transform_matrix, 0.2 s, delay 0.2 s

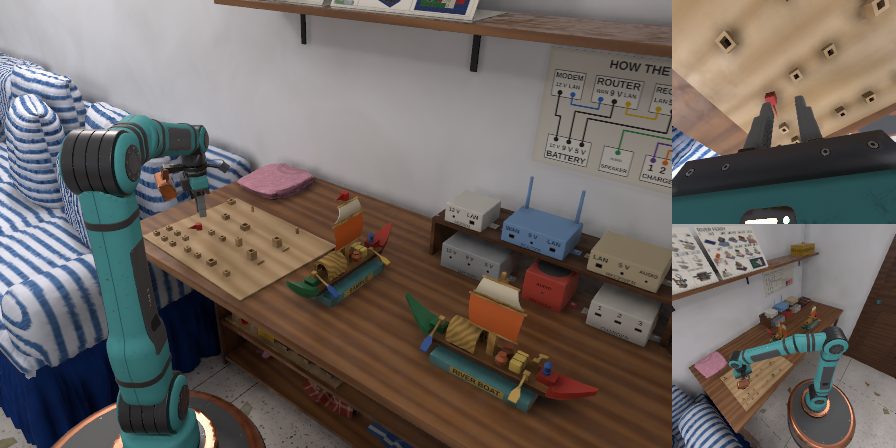R 469 358 864, 0 -1 -100, -38 -93 1, 28. Base. Camera -299 -938 1609, 63 61 -48, 69 -73 -1
matrix: 0.925 -0.379 -0.002 0.469 -0.379 -0.925 -0.008 0.358 0.002 0.008 -1.000 0.864; gripper: 0.028
base: 0.000 0.000 0.000

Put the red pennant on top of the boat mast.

matrix: 0.937 -0.350 -0.001 0.468 -0.350 -0.937 0.000 0.385 -0.001 0.001 -1.000 0.834
